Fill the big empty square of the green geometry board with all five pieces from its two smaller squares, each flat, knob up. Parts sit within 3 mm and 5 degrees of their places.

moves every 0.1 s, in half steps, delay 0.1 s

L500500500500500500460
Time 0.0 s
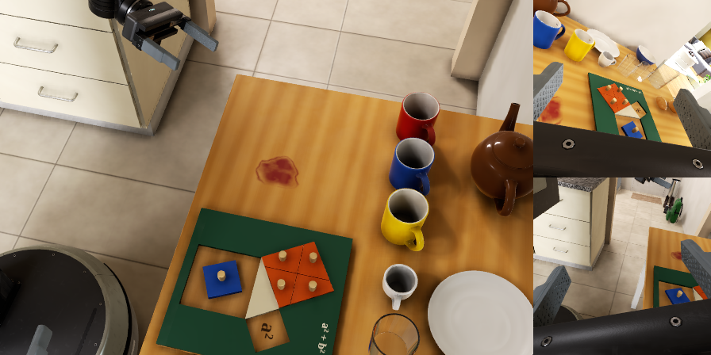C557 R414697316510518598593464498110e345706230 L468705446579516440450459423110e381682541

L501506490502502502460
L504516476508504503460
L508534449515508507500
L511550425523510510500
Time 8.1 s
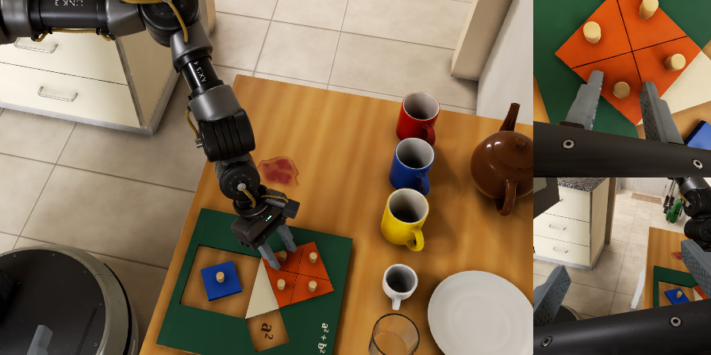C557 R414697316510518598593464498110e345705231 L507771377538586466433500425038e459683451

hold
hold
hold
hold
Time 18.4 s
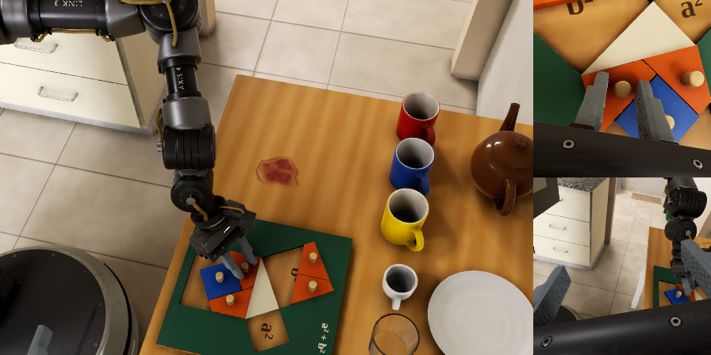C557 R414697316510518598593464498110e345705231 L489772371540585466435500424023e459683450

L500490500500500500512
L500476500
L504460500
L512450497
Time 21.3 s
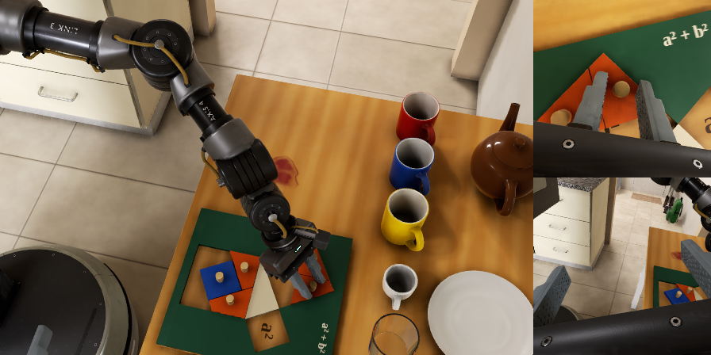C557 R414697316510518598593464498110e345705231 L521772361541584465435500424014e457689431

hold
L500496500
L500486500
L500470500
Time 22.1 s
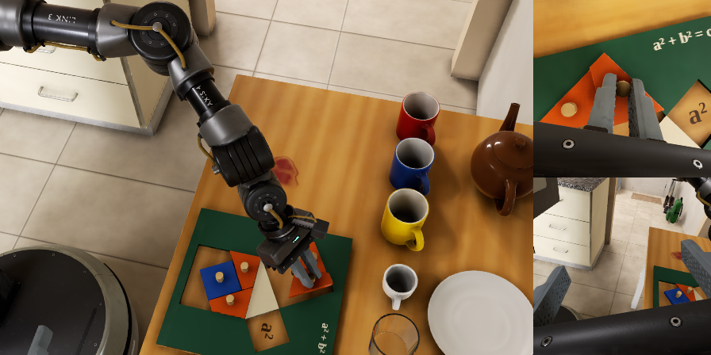C557 R414697316510518598593464498110e345705231 L516760363542584465435501424013e458679436

L406484533
L391494540
L381500541500500502500
L379500541
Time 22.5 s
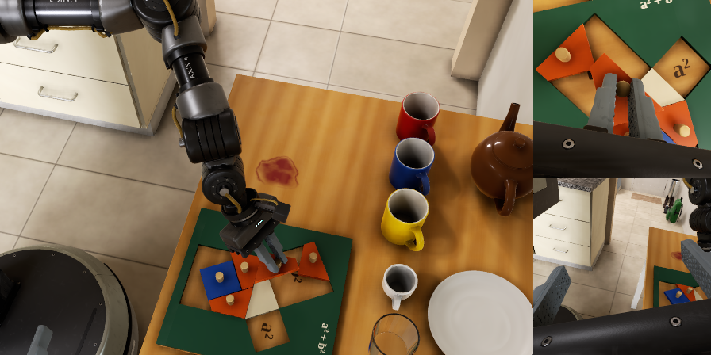C557 R414697316510518598593464498110e345705231 L499758369542584465435501424013e459675449

L381500541e497484542
L385506540e496490534
L402518533e499502516
L426534525e501520508
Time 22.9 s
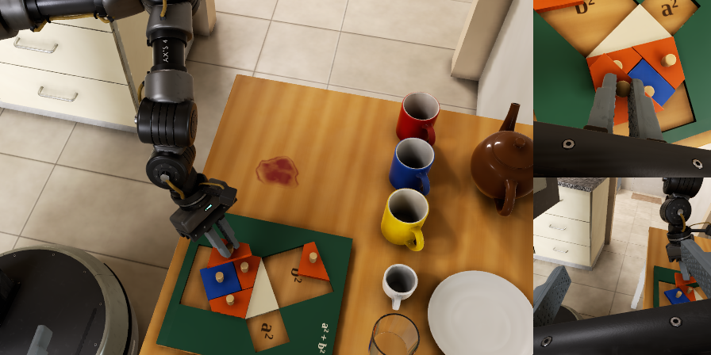C557 R414697316510518598593464498110e345706230 L476760376542584465435500424013e458674456

L457548513e504532498
L478552508e504540500
L494536502e500528500
Le500514502
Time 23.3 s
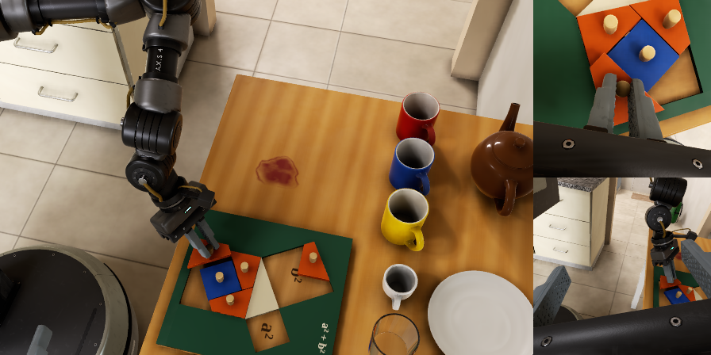C557 R414697316510518598593464498110e345706230 L472768378541584465435500424013e459680456

L500500500
hold
hold
hold
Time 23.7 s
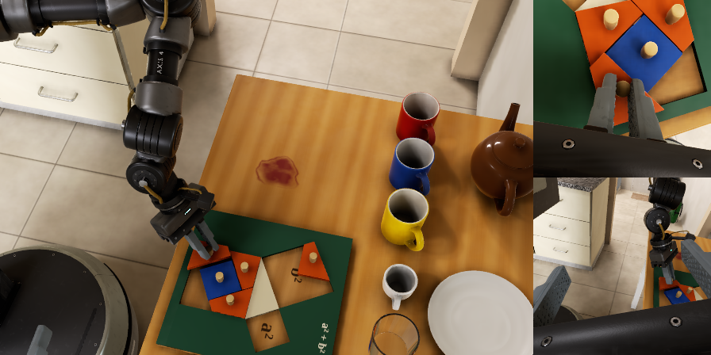C557 R414697316510518598593464498110e345706230 L472768378541584465435500424013e458680456

L500502500
L500504500
L500508500
L500510500
L500510500498500498500
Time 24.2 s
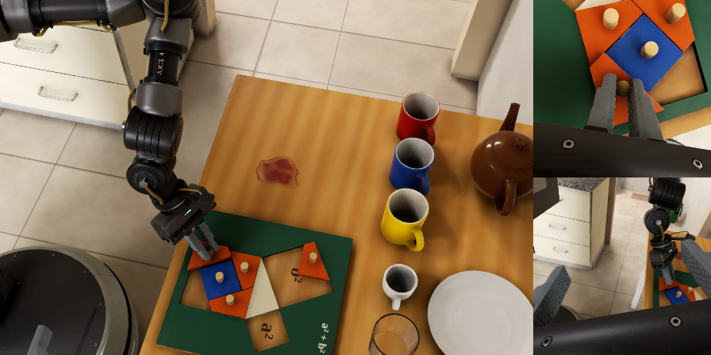C557 R414697316510518598593464498110e345706230 L472769378541584465435500424013e459681456

L502508498
L506506498
L504506498
L502508500
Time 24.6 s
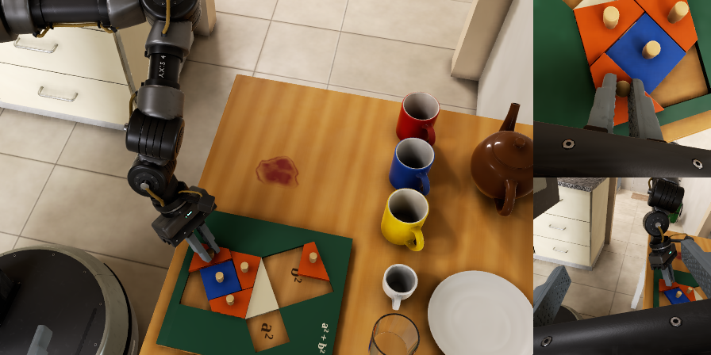C557 R414697316510518598593464498110e345706230 L473770377542584464435500424013e458682456

L498508502
L498508502
hold
hold
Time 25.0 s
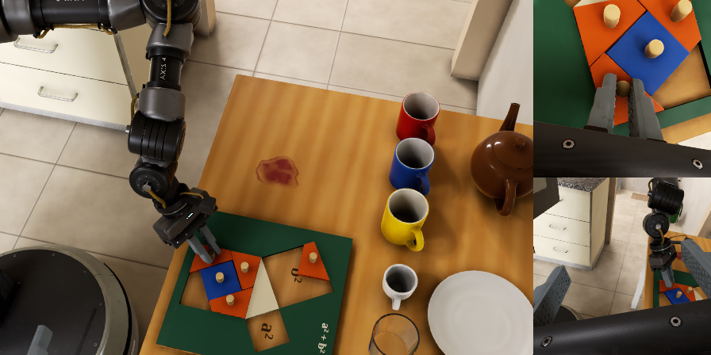C557 R414697316510518598593464498110e345706230 L472772377542583464435500424013e458684456

hold
L500502500500500500514
L500502500500500500510
hold
hold
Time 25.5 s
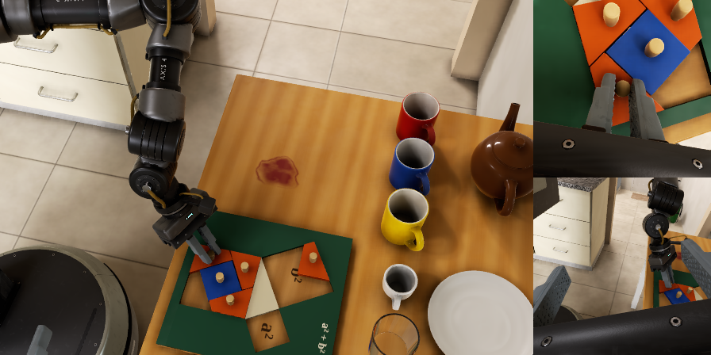C557 R414697316510518598593464498110e345706230 L472772377542584464435500424023e458684456

hold
hold
L500488502500500500514
L500472502
L506456500
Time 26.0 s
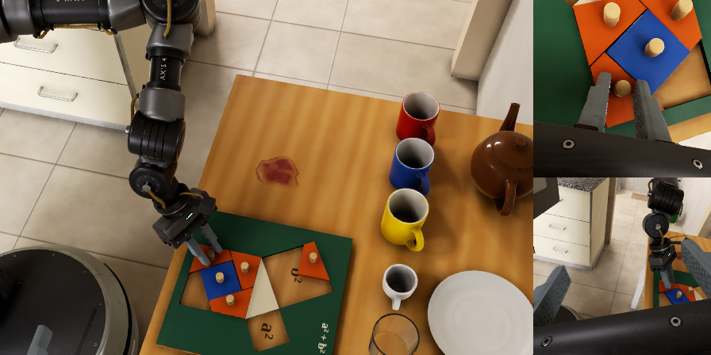C557 R414697316510518598593464498110e345706230 L473770378542584464435500424024e458682457

L516450499
L540456497
L568474497500502502500e499474508
L594490497e500488504
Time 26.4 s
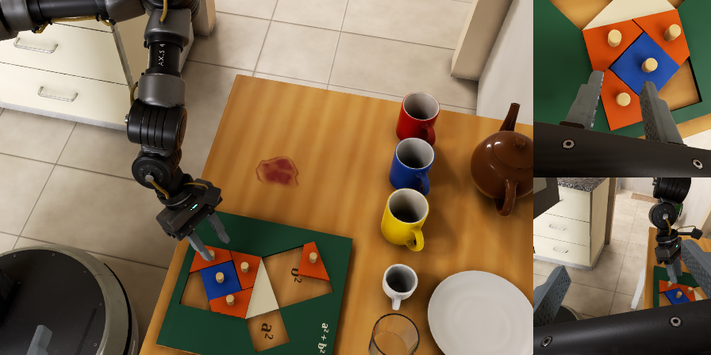C557 R414697316510518598593464498110e345706230 L479762377541584464435500424037e458676458

L610498496e502502498
L616498496500500500500
L620498495
L618502498502500500500
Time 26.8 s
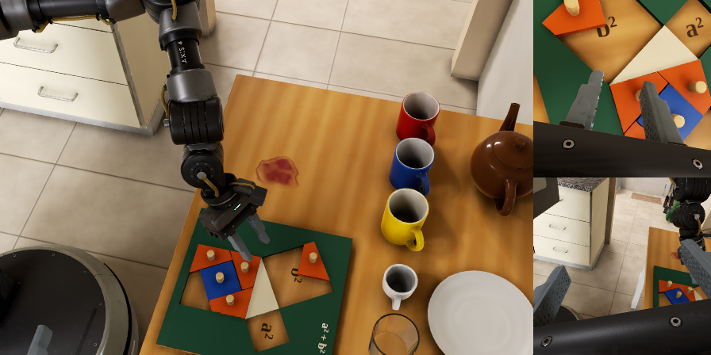C557 R414697316510518598593464498110e345705231 L500762376541584464434500425037e458677456

L614506496
L600510497500502500500
L578510496
L548508499
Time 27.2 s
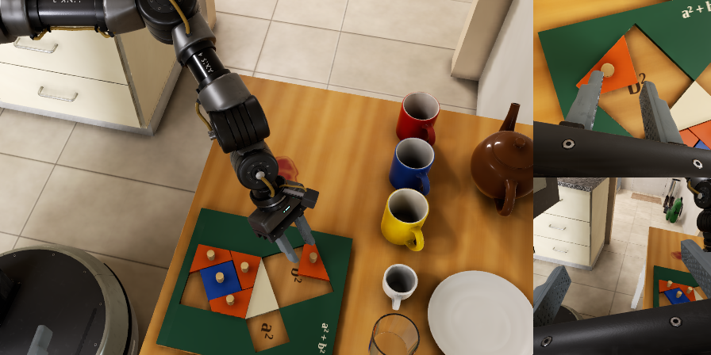C557 R414697316510518598593464498110e345705230 L520764376540585464433500425037e459681448

L522504498
L506500500
hold
hold
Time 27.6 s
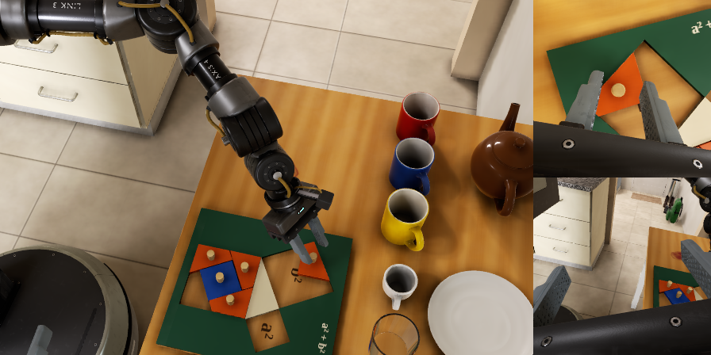C557 R414697316510518598593464498110e345705231 L522764376540584464433500425037e459682446

L500518500
L500536500500498500500
L500544500
L500536500
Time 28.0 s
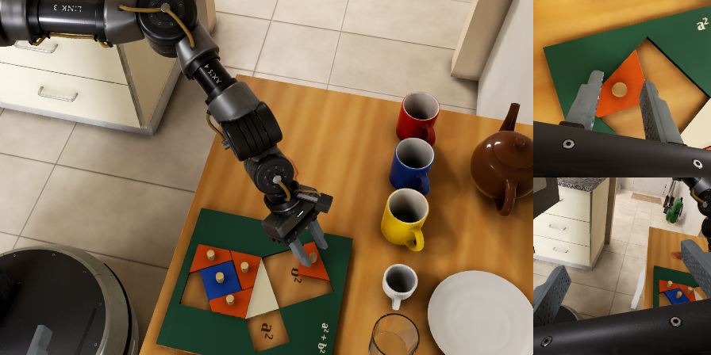C557 R414697316510518598593464498110e345705231 L522770376540584465434500425037e459685445

L500518500
L498508500
hold
L500500500500500500463
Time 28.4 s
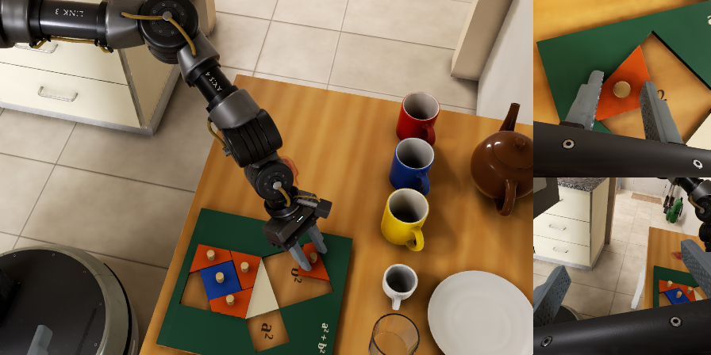C557 R414697316510518598593464498110e345705231 L522771376540584465434500425037e459687445

hold
hold
hold
hold
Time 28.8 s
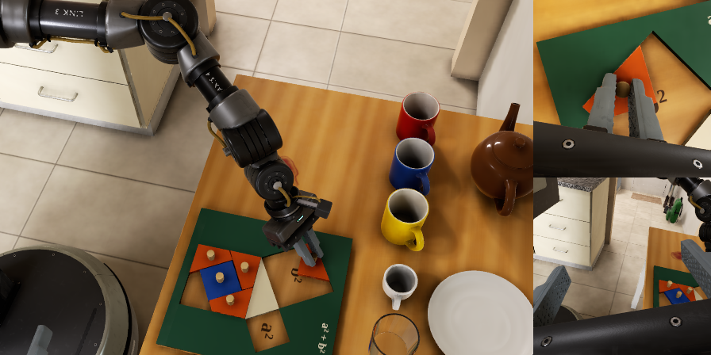C557 R414697316510518598593464498110e345705231 L522772376540584465434500425013e459687445

hold
L500498500
L500486500
L498472500
L494450498
L486438497
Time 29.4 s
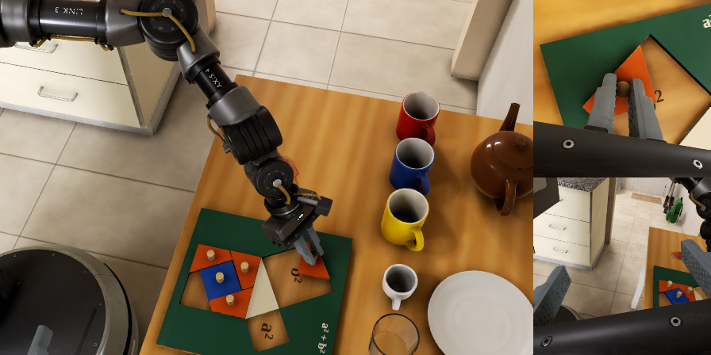C557 R414697316510518598593464498110e345705231 L521767376540584465434500425013e459684446

Re500502500 L467440492e501450516
L441460486
L414480476
L396492471
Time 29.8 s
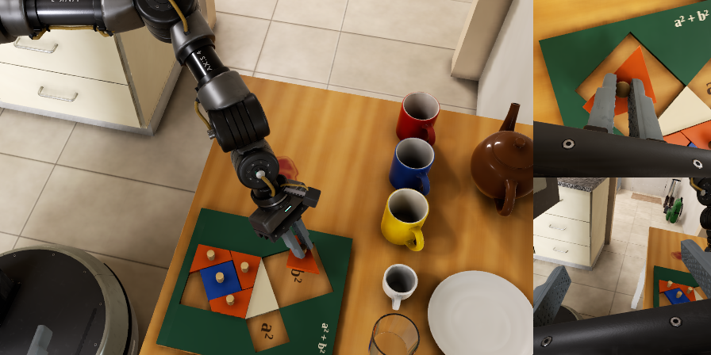C557 R414697316510518598593464498110e345706231 L512759373541584464434500425013e459676449

L386498470
L381500468
L381500466
L383502466e499488464
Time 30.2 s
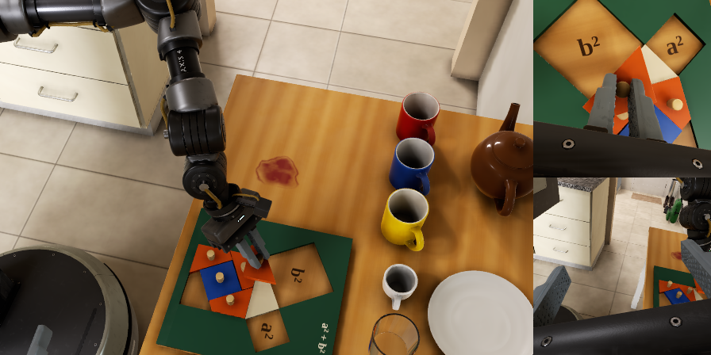C557 R414697316510518598593464498110e345706231 L491758367541584464434500425013e459675449

L385502468
L390504470
L410518476
L435534483
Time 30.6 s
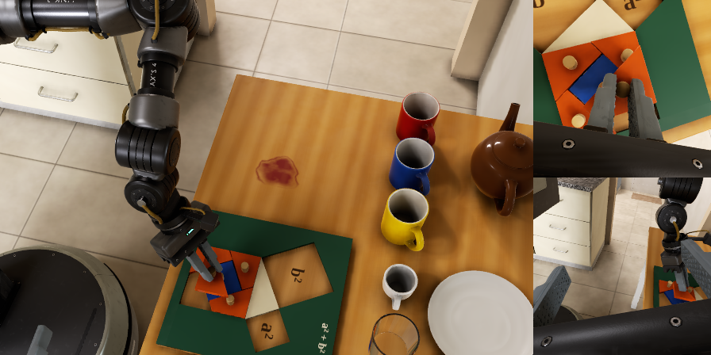C557 R414697316510518598593464498110e345706231 L469760361541584464434500425013e458674440

L463548491
L482548495
L494532500
L498514500
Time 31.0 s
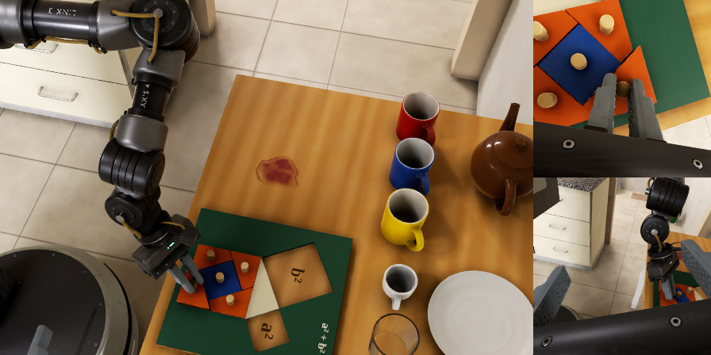C557 R414697316510518598593464498110e345706231 L466767360540584465434500425013e458680437

L500502500
hold
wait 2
L500504500
L500508500
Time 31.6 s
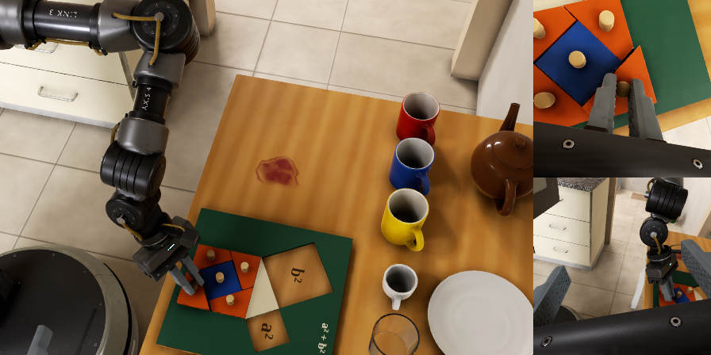C557 R414697316510518598593464498110e345706230 L466768360540584465434500425013e458681437

L500510500
L502508502
L504506506
L507506508
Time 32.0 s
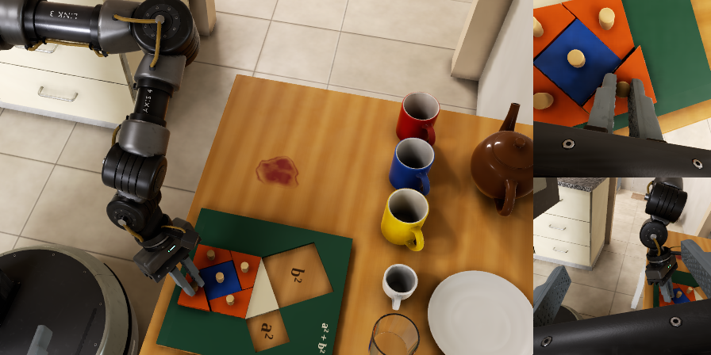C557 R414697316510518598593464498110e345706230 L466770360540584465434500425013e458682437

L504506506
L500508502
L498508500502500500500
L498508498
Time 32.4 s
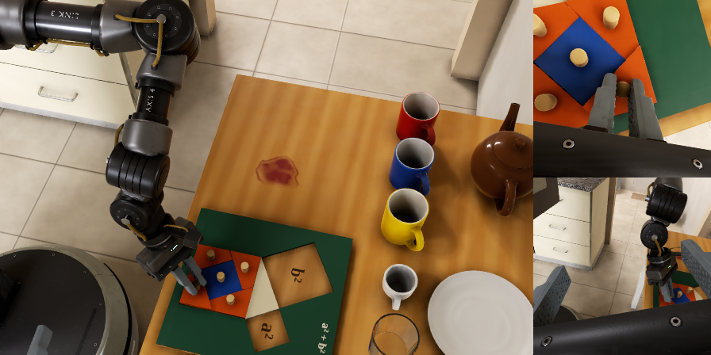C557 R414697316510518598593464498110e345706230 L466771361540585465434500425013e458683438

hold
hold
hold
L500500502500502500514
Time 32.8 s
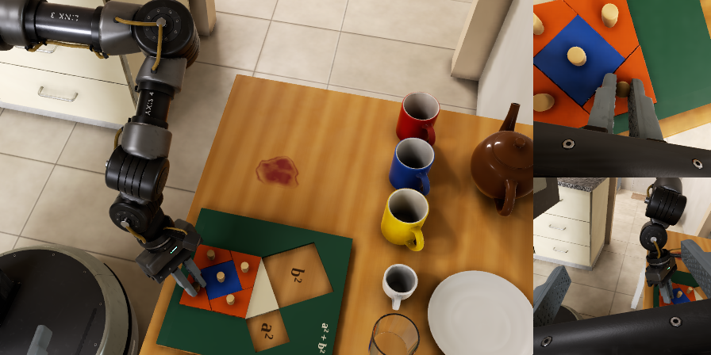C557 R414697316510518598593464498110e345706230 L466772361540585465434500425013e458684437

L500500502500500500510
hold
hold
L500492500500500500514
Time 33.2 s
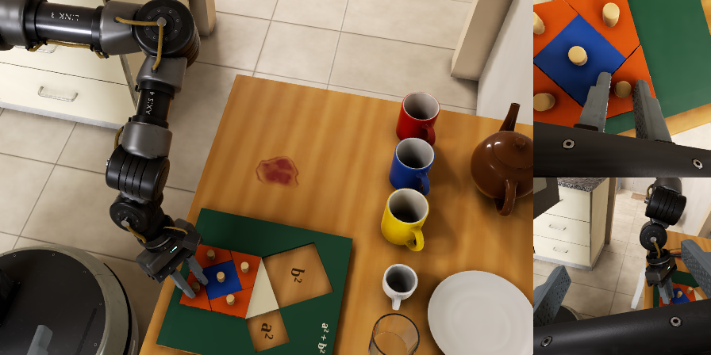C557 R414697316510518598593464498110e345706231 L466772361540585465434500425023e458684437

L500476500
L500452502500500500540e500456500
L503428510500500500540
L512414523500500500540
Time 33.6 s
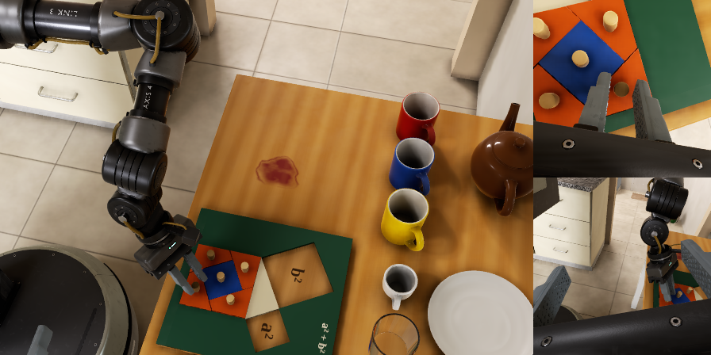C557 R414697316510518598593464498110e345705231 L466764362540584465434500425023e458677438

L522418549500500500540
L533428568500500500540
L540434583500500500540
L540440585500500502540
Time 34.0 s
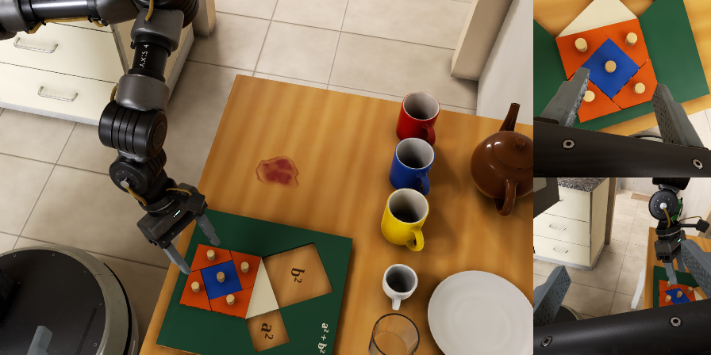C557 R414697316510518598593464498110e345705231 L473749375541584465434500425085e458667452

L540440587500500502532e479456606
L535448576e478466588
L528458560e481476568
L519472539e487486543
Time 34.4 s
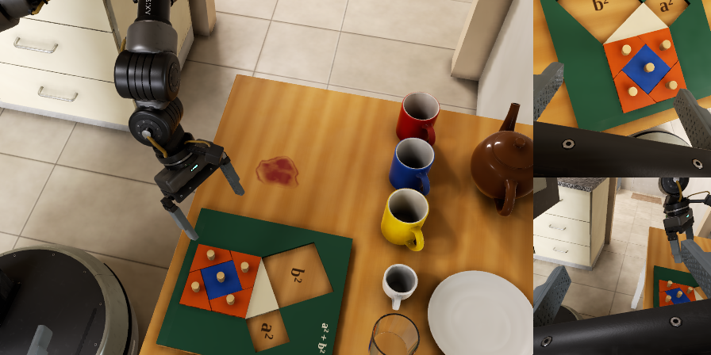C557 R414697316510518598593464498110e345706230 L478740387540585465434500425110e454661469

hold
L504496506
L500500500
hold
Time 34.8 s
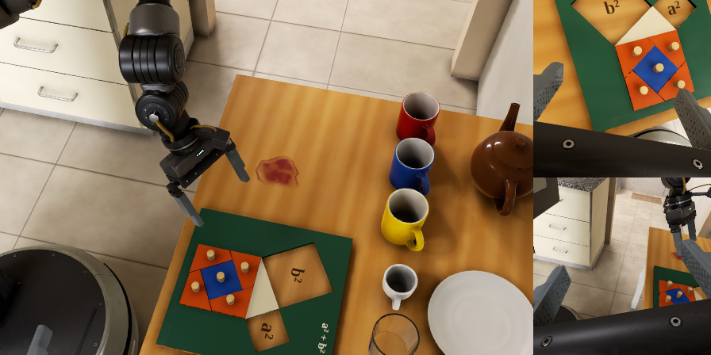C557 R414697316510518598593464498110e345706231 L479738389540585465434500425110e453660472

hold
hold
hold
hold
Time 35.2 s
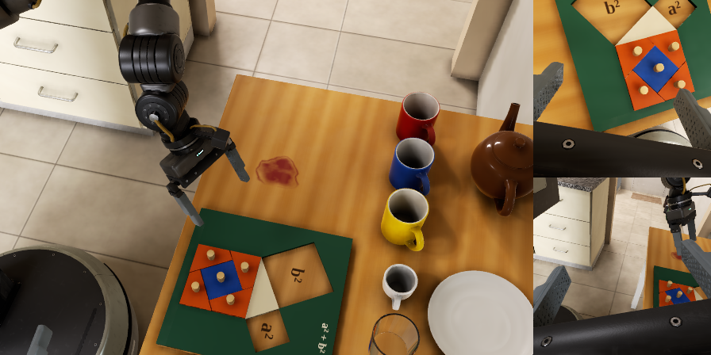C557 R414697316510518598593464498110e345706230 L479738389540585465434500425110e453660472

hold
hold
hold
